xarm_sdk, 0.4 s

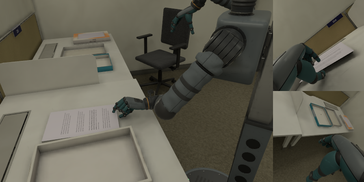R 358 -282 1078, 0 0 -100, 100 0 0, 96, tips 15 -12 123, 21 106 124, 4 106 125, -13 107 122, -28 104 102. L 481 188 780, 56 52 -65, -48 -44 -76, 16, tips 15 -25 124, 15 -69 125, 6 -43 74, -10 -40 66, -22 -39 60. Camera -34 809 1369, 47 -72 -51, -85 -53 -3
right.set_servo_cartesian([358.2, -282.4, 1078.2, -179.8, 0.0, 90.1])
right.set_gripper_position(850)
right.move_thumb(15.0, -12.0, 123.1)
right.move_index(21.1, 105.6, 124.2)
right.move_middle(4.0, 106.3, 125.3)
right.move_ring(-12.5, 106.7, 121.6)
right.move_little(-28.1, 104.4, 102.2)
left.set_servo_cartesian([480.8, 188.3, 780.0, -130.4, 0.0, -47.2])
left.set_gripper_position(146)
left.move_thumb(14.9, -24.7, 124.2)
left.move_index(15.3, -69.1, 125.5)
left.move_middle(6.2, -43.2, 74.4)
left.move_ring(-9.9, -40.2, 65.8)
left.move_little(-21.7, -39.1, 59.7)

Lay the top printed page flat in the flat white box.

right.set_servo_cartesian([358.2, -282.3, 1078.1, -179.9, 0.1, 90.1])
right.move_thumb(14.9, -12.0, 123.1)
left.set_servo_cartesian([495.6, 203.0, 786.4, -129.9, 0.1, -47.2])
left.move_thumb(14.7, -24.3, 124.5)
left.move_index(15.2, -68.7, 125.4)
left.move_middle(6.1, -43.3, 74.0)
left.move_ring(-9.9, -40.2, 65.9)
left.move_little(-21.5, -39.1, 59.8)
